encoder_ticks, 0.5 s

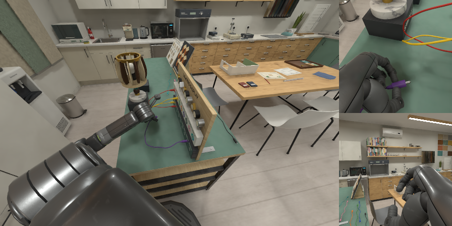R joints 23 46 37 117 98 -75 22, 383 -332 453, 38 79 -49, 78 1 62, 15, tips 17 25 107, 17 68 108, 6 43 75, -10 40 66, -22 39 60. L joints 0 49 -2 124 18 -95 112, 405 403 88, 44 -22 -87, -17 -97 16, 1, tips 18 -35 106, 21 -56 108, 6 -45 61, -10 -43 55, -22 -43 50. Torso joints 372. Base. Head 35 44. Camera 58 47 609, 59 41 -69, 57 -82 0
2314,2573,2465,3383,3163,1192,2296,15,17,25,107,17,68,108,6,43,75,-10,40,66,-22,39,60,2044,2606,2020,3463,2255,973,3328,1,18,-35,106,21,-56,108,6,-45,61,-10,-43,55,-22,-43,50,372,0,0,2048,2444,2544

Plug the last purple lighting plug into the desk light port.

2314,2574,2465,3383,3164,1192,2296,15,17,25,107,17,69,108,6,44,75,-10,40,67,-21,39,59,2215,2625,2017,3497,2525,884,3179,0,20,-51,96,22,-40,98,6,-45,62,-10,-43,56,-22,-42,51,372,0,0,2048,2443,2543
